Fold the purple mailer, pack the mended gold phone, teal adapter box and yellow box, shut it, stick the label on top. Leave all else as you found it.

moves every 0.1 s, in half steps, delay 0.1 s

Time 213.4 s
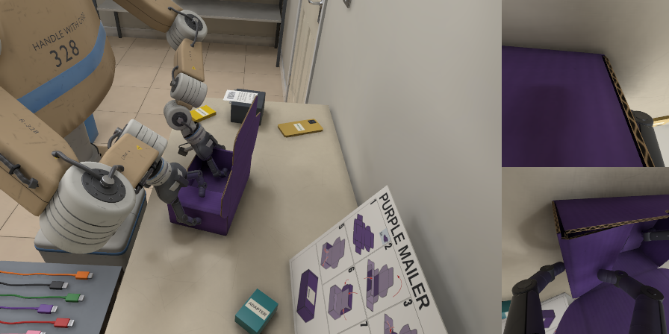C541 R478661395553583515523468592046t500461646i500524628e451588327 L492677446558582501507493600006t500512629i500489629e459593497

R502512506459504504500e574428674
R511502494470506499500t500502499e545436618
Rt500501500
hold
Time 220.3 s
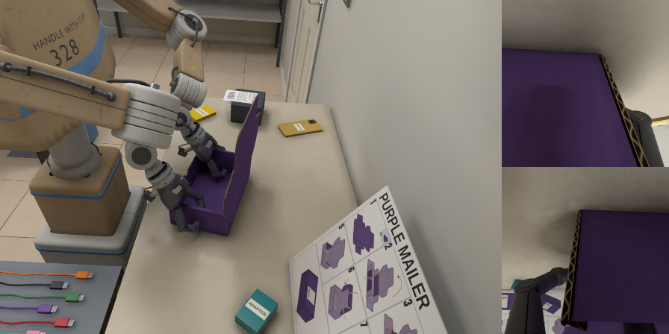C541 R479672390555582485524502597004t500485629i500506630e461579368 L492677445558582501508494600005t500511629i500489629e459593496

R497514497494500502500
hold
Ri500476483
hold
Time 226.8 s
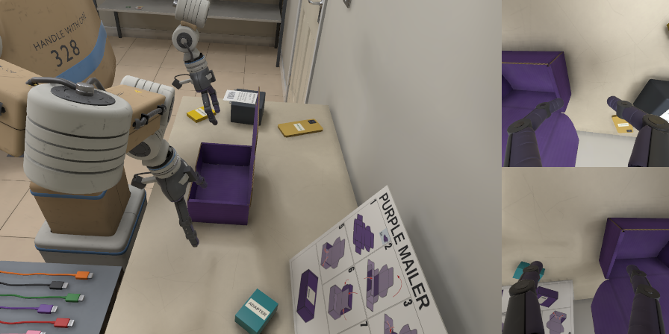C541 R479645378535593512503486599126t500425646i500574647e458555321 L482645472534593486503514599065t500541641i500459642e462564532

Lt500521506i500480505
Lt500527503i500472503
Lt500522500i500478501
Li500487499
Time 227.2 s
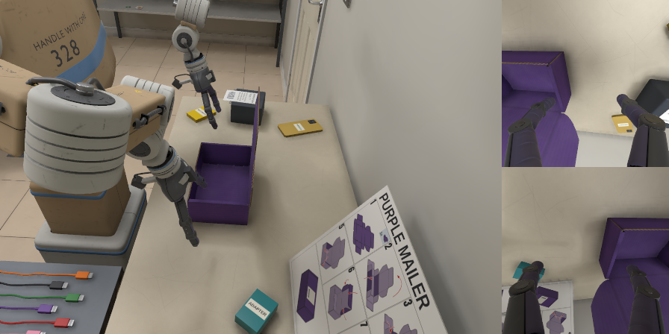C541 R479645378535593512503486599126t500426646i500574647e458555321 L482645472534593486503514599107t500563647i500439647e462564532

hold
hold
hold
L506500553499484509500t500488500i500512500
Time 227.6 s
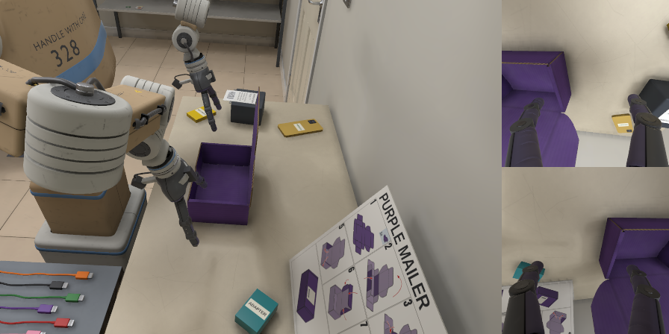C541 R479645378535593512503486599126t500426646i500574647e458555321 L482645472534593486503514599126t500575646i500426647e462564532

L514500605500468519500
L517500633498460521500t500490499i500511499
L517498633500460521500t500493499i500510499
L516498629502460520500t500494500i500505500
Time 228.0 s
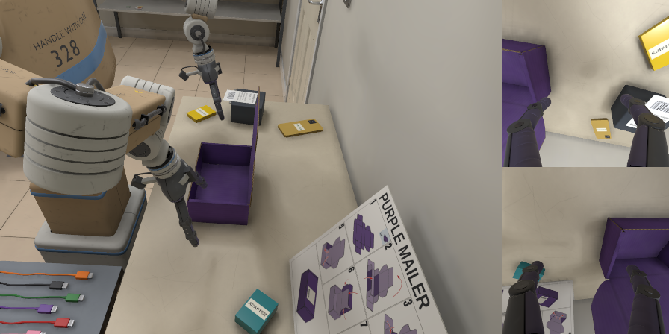C541 R479645378535593512503486599126t500426646i500574647e458555321 L484646489527596491484514598107t500563646i500439647e454562544

L513496628502460520500t500494500i500504500e457480543
L509494627502462518500t500498501i500513501e461480535
L507492630501462516500t500501500i500502500e469486527
L505492628501460516500t500501500i500502500e473488521
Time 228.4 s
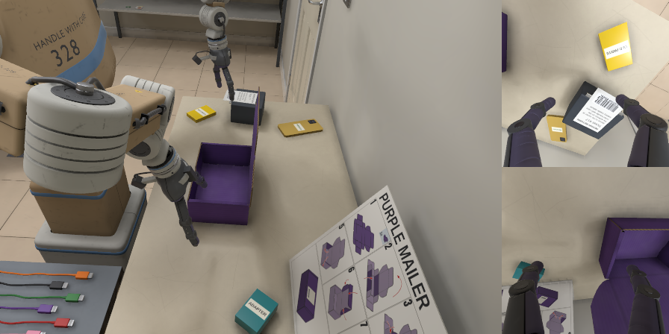C541 R479645378535593512503486599126t500426646i500574647e458555321 L487646516514599497456509589092t500556646i500447647e443558555

L504492627500460515500t500498500i500495500
L503490629502460512500t500498500
L500490626501460510500e496488501
L498490626500460508500e505486494
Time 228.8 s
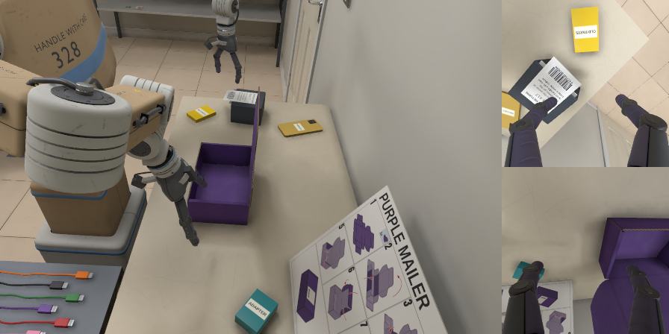C541 R479645378535593512503486599126t500426646i500574647e458555321 L488645544504600499432504573092t500555646i500447647e438557559

L498490620502462506500e515488487
L496492575503476503500
L498494528
L498496501
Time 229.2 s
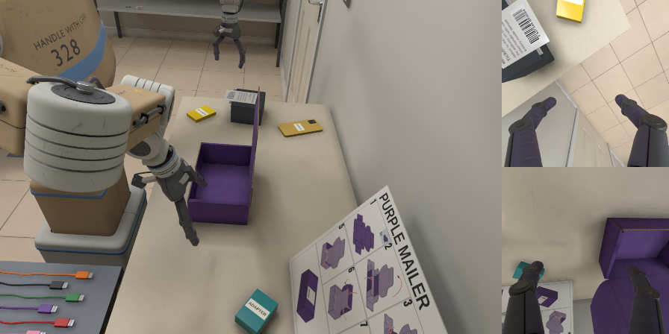C541 R479645378535593512503486599126t500426646i500574647e458555321 L488644567499600498416501554092t500555646i500446647e439554558

hold
hold
L497496497502500499500 B499502494
B498505482
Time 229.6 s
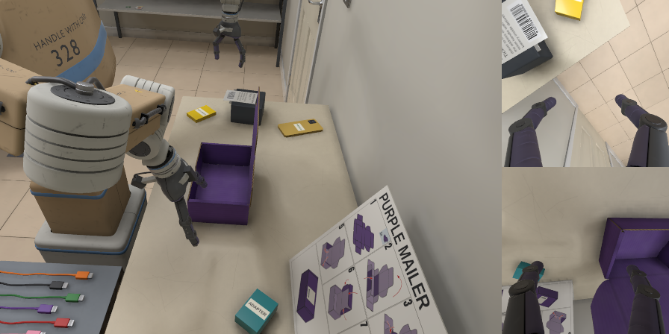C541 R479645378535593512503486599126t500426646i500574647e458555321 L488643567499600499415500553092t500555646i500446647e439554558

B498509469
B497513457
B496517447
B495519438
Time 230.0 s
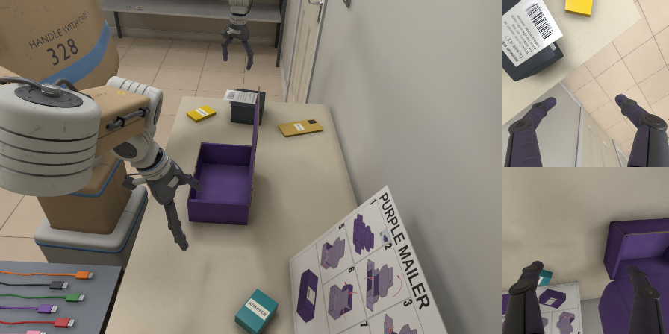C541 R474645374536593509511486598126t500426646i500574647e448555320 L498643562500600500420500560092t500555646i500446647e448554558

B494521430
B494523424
B494524422
B494525420
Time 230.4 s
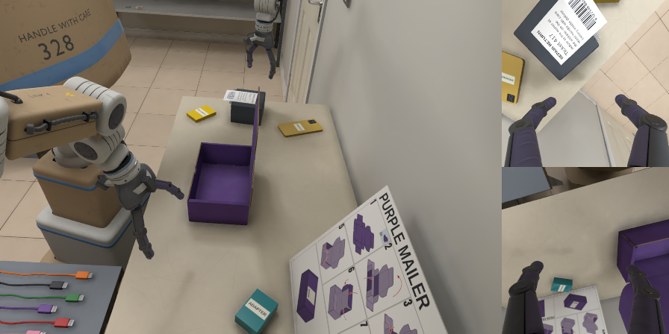C541 R460645368537593502530486594126t500426646i500574647e424555319 L521643548499600500433500574092t500555646i500446647e471554553

B494525420
B494524424
B494521430
B495518438
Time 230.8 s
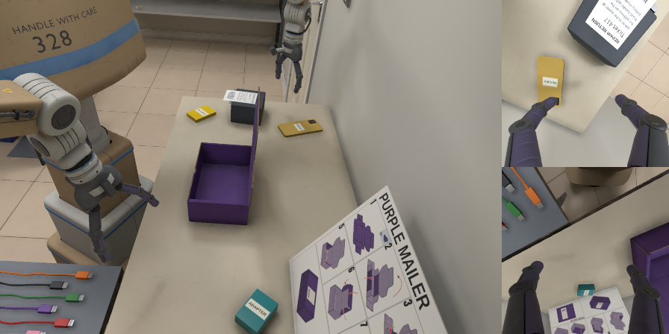C541 R443645364536593493551486585126t500426646i500574647e397555325 L543643526499600500452500588092t500555646i500446647e496554541

B496516447
B497513459
B497509470
B498505484
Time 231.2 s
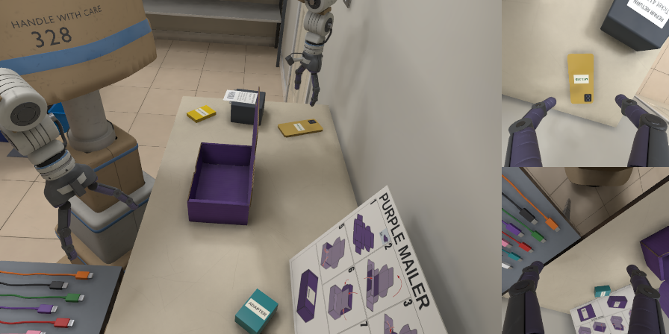C541 R431645363535593488563486576126t500426646i500574647e380555332 L555643507500600500466499594092t500555646i500446647e511554530

hold
hold
hold
hold
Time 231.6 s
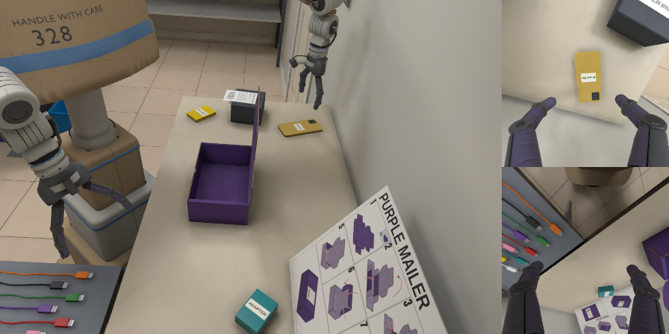C541 R429645364534593487566486574126t500426646i500574647e376555334 L557643504500600500469500595092t500555646i500446647e513554528

hold
L497530505497500499500
L497564509495498497500
L492580513499498498500
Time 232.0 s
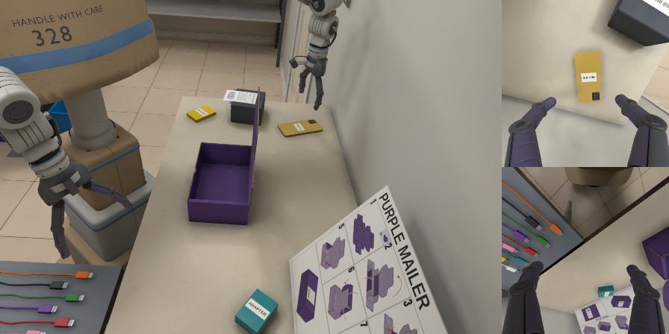C541 R429645364534593487566486574126t500426646i500574647e377555334 L557646504500600500469500595092t500555646i500446647e513555529

L487572512502498499500
L487546506502498499500
hold
hold
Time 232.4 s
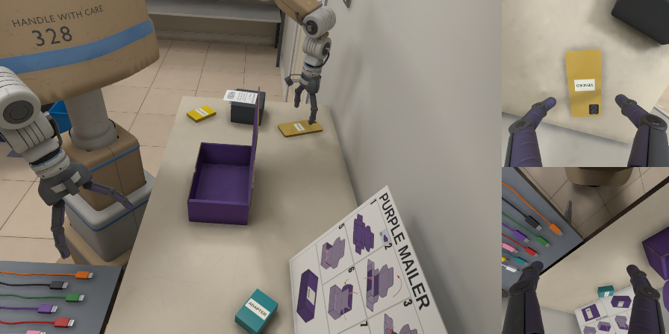C541 R429645364534593487566486574126t500426646i500574647e377555334 L555661507500600500467500594092t500555646i500446647e513563527

hold
hold
hold
L497496499
L499496498
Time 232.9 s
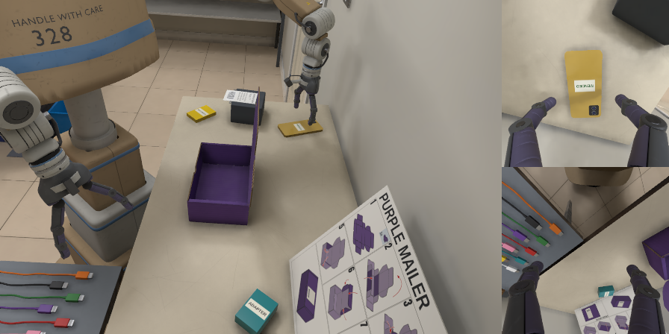C541 R429645364534593487566486574126t500426646i500574647e377555334 L555661507500600500467500594092t500555646i500446647e513563528

hold
hold
hold
L494522500
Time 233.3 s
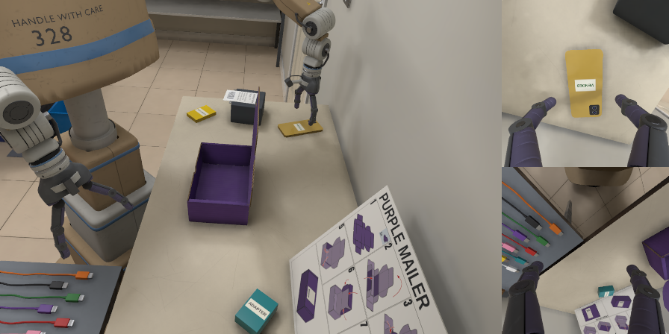C541 R429645364534593487566486574126t500426646i500574647e377555334 L556661506500600500467500594092t500555646i500446647e513563527

L494548500
L494556500
L496544499
L496532501
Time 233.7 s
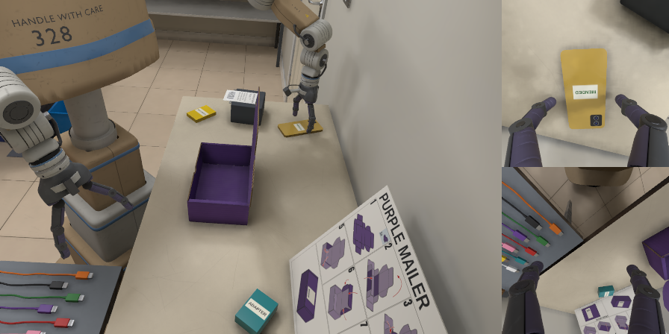C541 R429645364534593487566486574126t500426646i500574647e377555334 L555670506500600500467500594092t500555646i500446647e513568524

L496518501
L496506501
L496502499
hold
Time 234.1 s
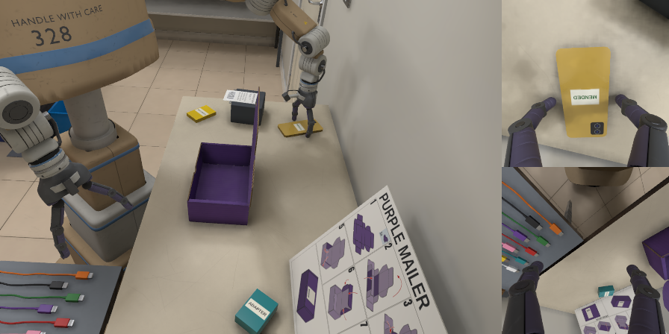C541 R429645364534593487566486574126t500426646i500574647e377555334 L555674506500600499467501594092t500555646i500446647e513571522

hold
Lt500493500i500506500
Lt500487500i500512500
hold
Lt500490500i500513500
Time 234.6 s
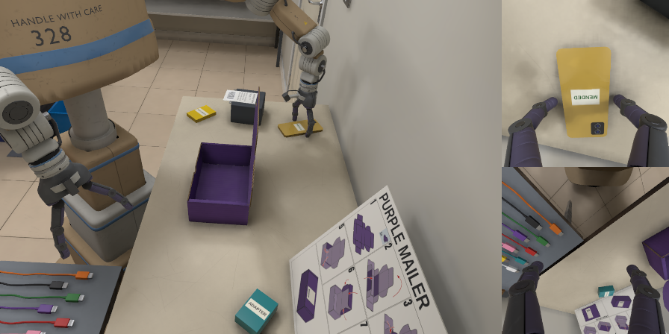C541 R429645364534593487566486574126t500426646i500574647e377555334 L555674506500600500467500594083t500550646i500450646e513571521

Lt500493500i500506500
Lt500494500i500506501
Lt500494500i500506501
Lt500505500
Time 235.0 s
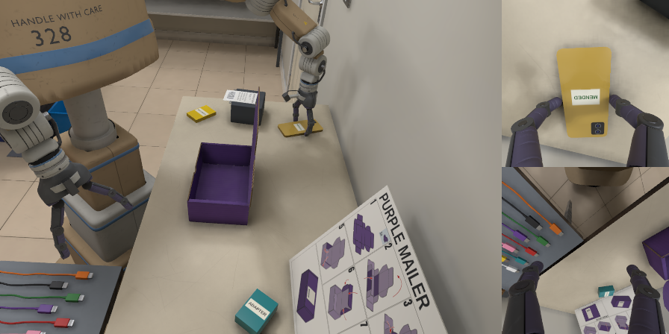C541 R429645364534593487566486574126t500426646i500574647e377555334 L555674506500600500467500594072t500544646i500455646e513571521

Lt500506500
Li500505500
Lt500492500i500507500
Lt500486499i500515499
Lt500482498i500522497
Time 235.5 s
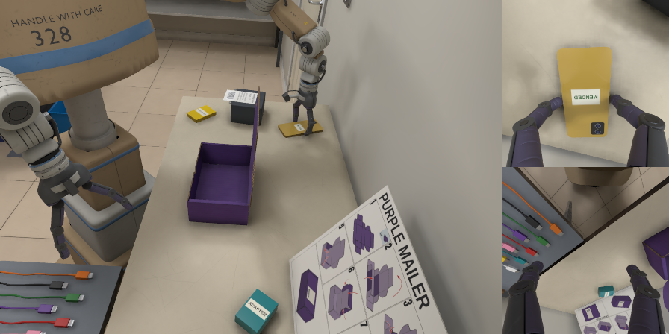C541 R429645364534593487566486574126t500426646i500574647e377555334 L555674506501600499467501594073t500547646i500457646e513571521

hold
Lt500485498i500522497
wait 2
L495488504
L495474504
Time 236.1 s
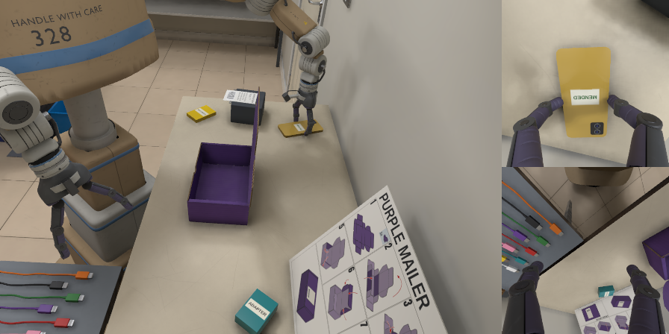C541 R429645364534593487566486574126t500426646i500574647e377555334 L555674506500600499467501594066t500542646i500458646e513571521

L496452501
L496440499i500523496
L495454497
L496478499
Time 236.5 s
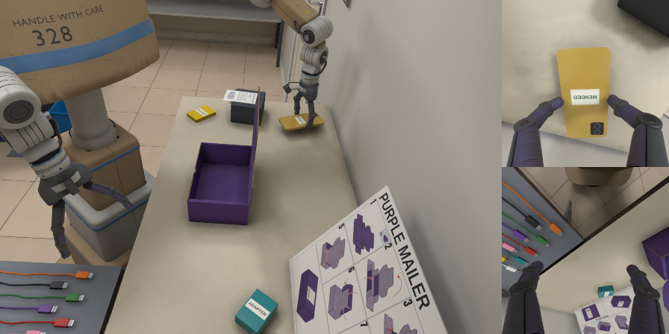C541 R429645364534593487566486574126t500426646i500574647e377555334 L555665506501600500467501594066t500542646i500459646e513566526

hold
hold
hold
L496494499
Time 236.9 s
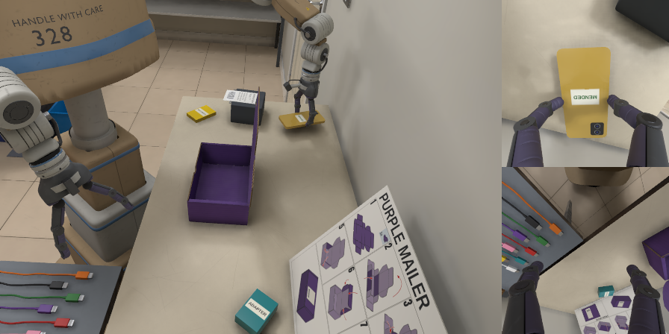C541 R429645364534593487566486574126t500426646i500574647e377555334 L555664507500600500467500594066t500542646i500459646e513565526

hold
L496494499
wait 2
L455486470500516500500e498484515
L414478439500534500500
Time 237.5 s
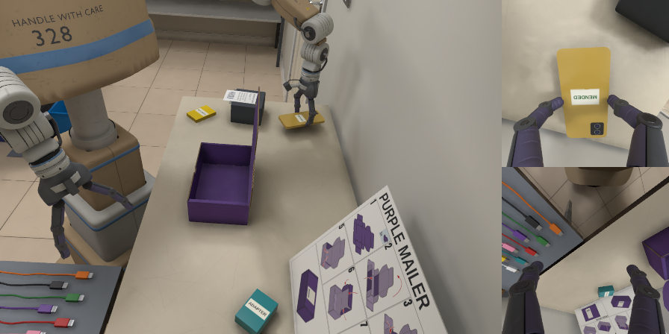C541 R429645364534593487566486574126t500426646i500574647e377555334 L555664506500600500467500594066t500542646i500459646e513565526

L389472434500544500500
L382474445502550499500
L377476457503552501500
L372478465502554506500
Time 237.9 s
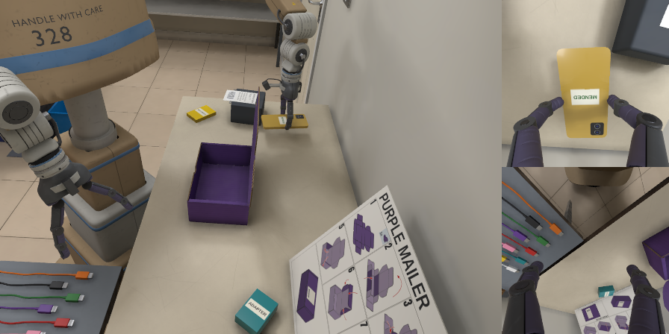C541 R429645364534593487566486574126t500426646i500574647e377555334 L535660495501600501495499600066t500542646i500459646e511561533

L375478470502554508500
L375476468500556508500e509496476
L382470464499560509500e513494462
L389464460499564511500e517498447
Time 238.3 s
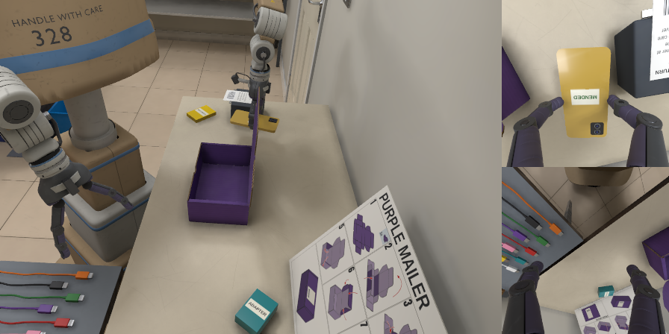C541 R429645364534593487566486574126t500426646i500574647e377555334 L513657488499600502528498596066t500542646i500459646e512560533

L409464449499566509500e520490424
L428466437498566507500e522476403
L449472419497564503500e516468384
L467478401496566501500e507472376
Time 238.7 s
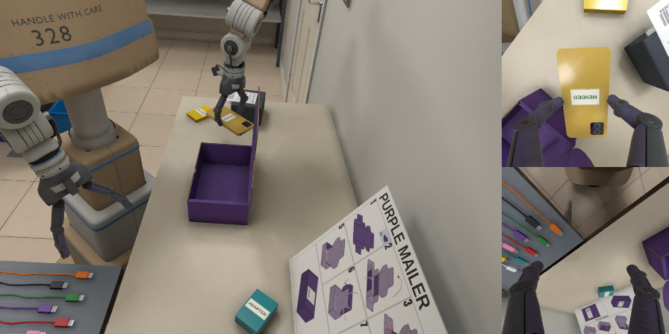C541 R429645364534593487566486574126t500426646i500574647e377555334 L491650477495600502572502570066t500542646i500459646e515558518

L481486386496562499500e495484378
L488492376496558499500e484490377
L495500372495552497500e474494384
L503506375494546495500
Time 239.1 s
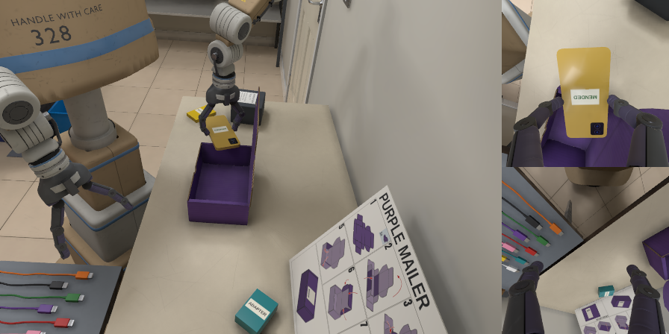C541 R429645364534593487566486574126t500426646i500574647e377555334 L486647454496600502595503531066t500542646i500459646e515554492

L512510377494544495500
L518514385496540495500
L515508428499524496500
L506502473
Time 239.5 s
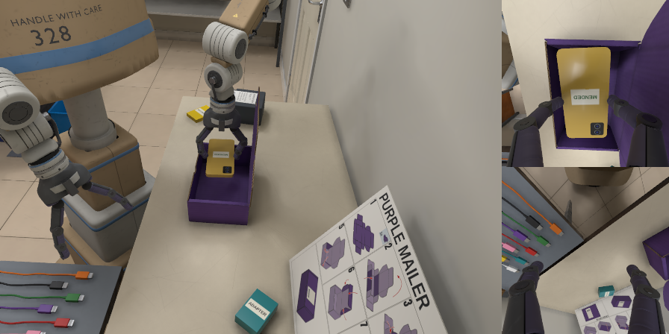C541 R429645363534593487566486574126t500426646i500574647e377555334 L489650429498600501600502499066t500542646i500459646e507554471

L500498500497500499500
hold
L501500504497500499500
L504522505
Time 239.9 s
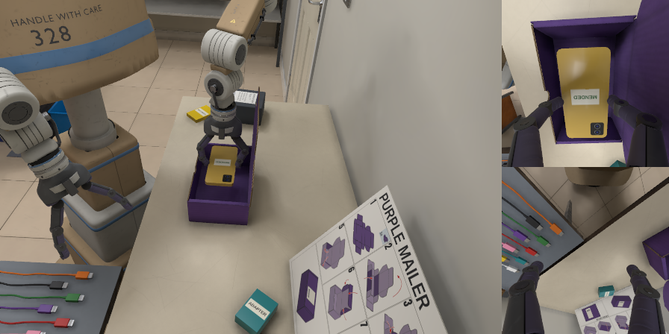C541 R429645364534593487565486574126t500426646i500574647e377555334 L489651425499600501600501495066t500542646i500459646e505555469

L504544505497498497500
L504558505
L501562504
L501558502
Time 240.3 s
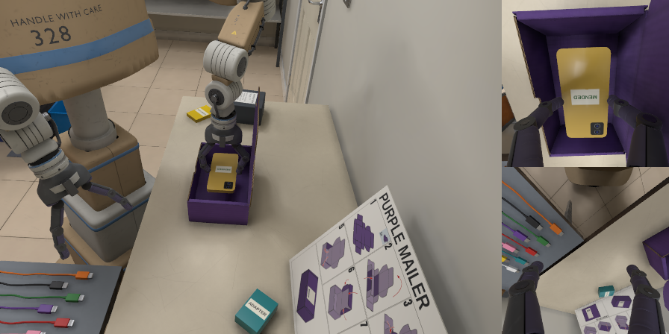C541 R429645363534593487566486574126t500426646i500574647e377555334 L490659425501600499600499496066t500542646i500459646e505560469

L501550502
L499536503
L498526501
L499516503
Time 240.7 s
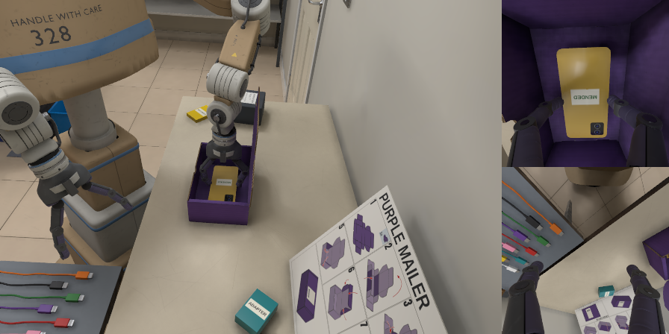C541 R429645363534593487566486574126t500426646i500574647e377555334 L490670425500600499600499496066t500542646i500459646e503568467

L499512503
L499506503
hold
hold
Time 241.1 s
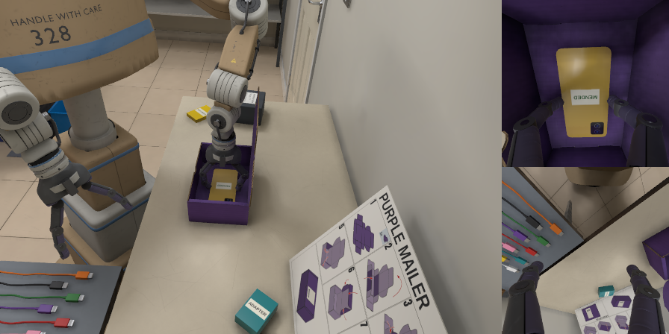C541 R429645364534593487565486574126t500426646i500574647e377555334 L490673425500600499600500496066t500542646i500459646e502570467

L501496502500500500500
hold
hold
hold
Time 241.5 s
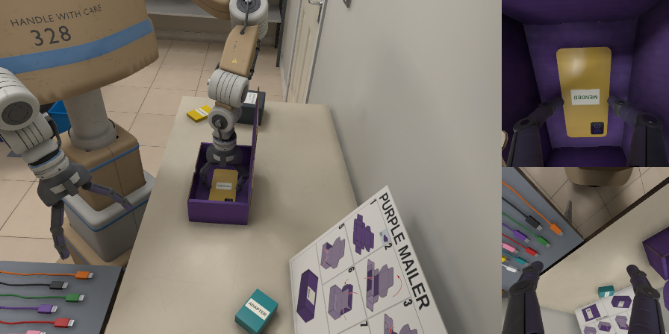C541 R429645363534593487566486574126t500426646i500574647e377555334 L490673425500600499600500496066t500542646i500459646e502570467

hold
L499498503t500490499i500514498
L499500503t500498500i500503500
L499500503499500498500t500502500i500499500
Lt500503500i500496500
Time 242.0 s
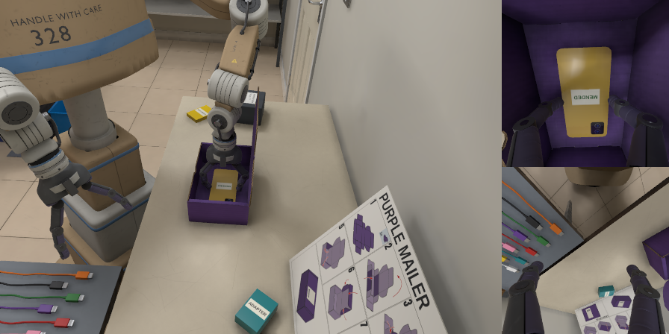C541 R429645363534593487566486574126t500426646i500574647e377555334 L490673425500600499600500496068t500543646i500459646e502570467

Lt500505500i500493501
Lt500507500i500490501
Lt500505500i500489501
Lt500502500i500488500
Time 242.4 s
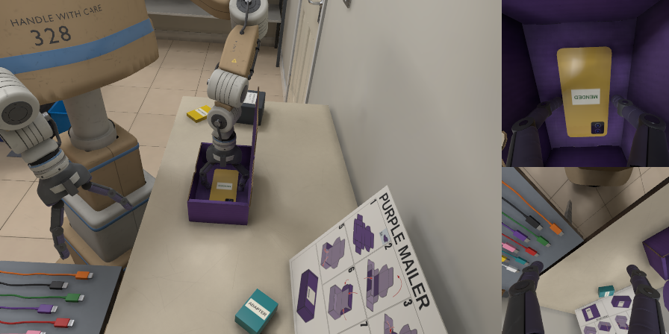C541 R429645363534593487566486574126t500426646i500574647e377555334 L491673425500600499600500496078t500550646i500456646e502570467

Li500489500
Li500491500
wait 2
L499498503i500497500
L499490503t500498500i500500501
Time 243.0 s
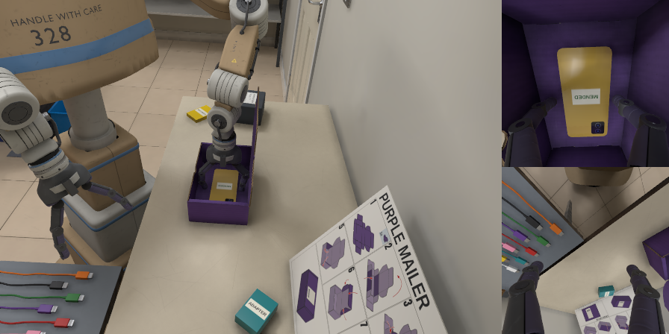C541 R429645363534593487566486574126t500426646i500574647e377555334 L491673425500600499600500496087t500550646i500447647e502570467

L499478503t500494500i500509500
L499456503t500490500i500518500
L499436503t500502500i500500499
L499420503t500506500i500496500
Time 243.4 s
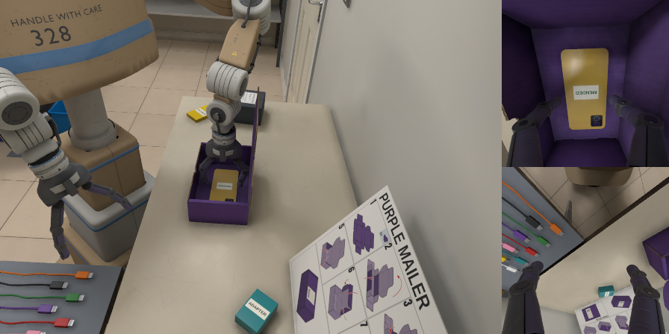C541 R429645363534593487566486574126t500426646i500574647e377555334 L491667425501600499600499496069t500543646i500457647e503567468

L495412504
L483414505
L466420504
L439434505e490454480
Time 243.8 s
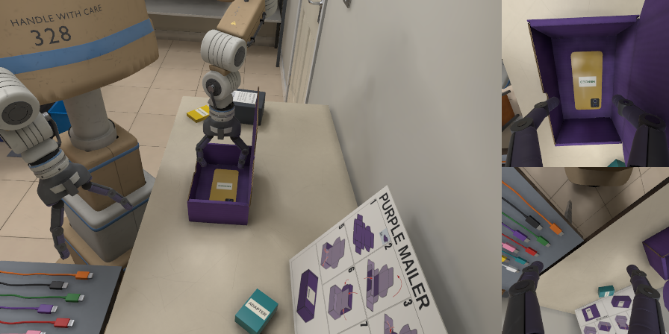C541 R429645364534593487566486574126t500426646i500574647e377555334 L488650425501600498600499496083t500550646i500451647e506557470

L428454504e480454469
L451474505e485472478
Le491492490
hold
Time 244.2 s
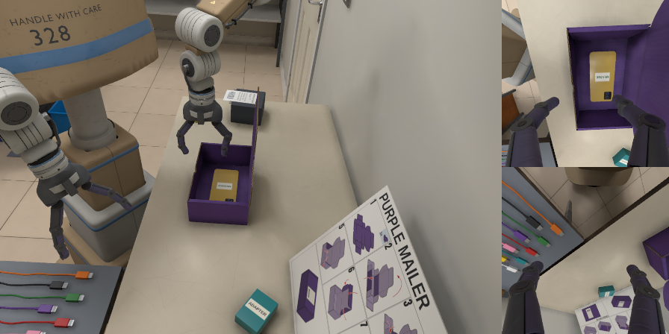C541 R429645363534593487566486574126t500426646i500574647e377555334 L478642426501600499600499496083t500550646i500451647e504549466

hold
B500500501
B501498508
B502494520
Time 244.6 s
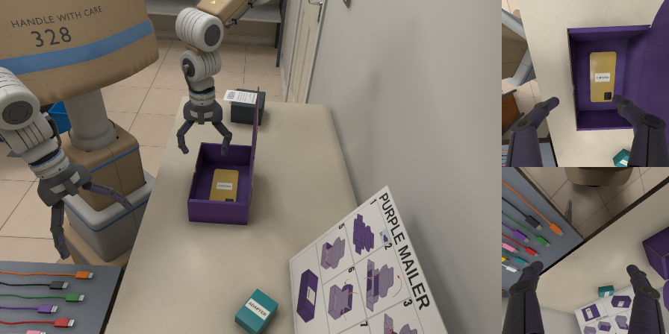C541 R429645364534593487565486574126t500426646i500574647e377555334 L478642426501600499600499496083t500550646i500451647e504548466

B503490533
B505487545
L498498501 B506485556
B507482565
